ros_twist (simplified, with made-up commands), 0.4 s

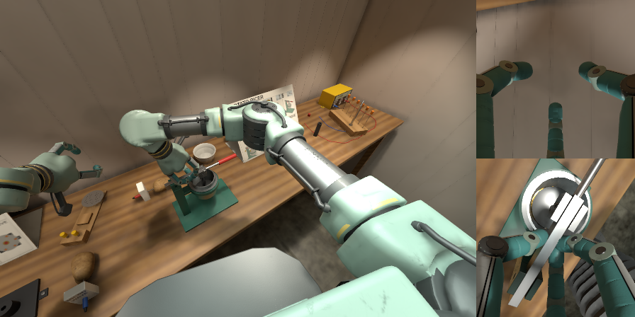R 513 17 215, 11 -33 -94, -94 -34 1, 6, tips 0 -18 146, 4 5 145, -7 5 144. L 563 305 306, 81 1 -58, -32 85 -42, 58, tips 0 37 147, 32 -18 147, -32 -19 147. Base. Head -17 45. Camera 104 -21 683, 67 -21 -71, -29 -96 0

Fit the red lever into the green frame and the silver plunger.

right_twist: {linear: {x: 0.000, y: 0.002, z: 0.000}, angular: {x: 0.00, y: 0.00, z: 0.00}}
right_gripper: {position: 0.031}
right_thumb: {thumb_x: 0.000, thumb_y: -0.020, thumb_z: 0.001}
right_index: {index_x: 0.033, index_y: 0.011, index_z: 0.008}
right_middle: {middle_x: 0.000, middle_y: 0.000, middle_z: 0.000}
left_twist: {linear: {x: 0.000, y: 0.000, z: 0.000}, angular: {x: 0.00, y: 0.00, z: 0.00}}
left_gripper: {position: 0.058}
left_thumb: {thumb_x: 0.000, thumb_y: 0.000, thumb_z: 0.000}
left_index: {index_x: 0.000, index_y: 0.000, index_z: 0.000}
left_middle: {middle_x: 0.000, middle_y: 0.000, middle_z: 0.000}
cmd_vel: {linear: {x: 0.000, y: 0.000}, angular: {z: 0.000}}
head: {pan: 0.00, tilt: 0.00}
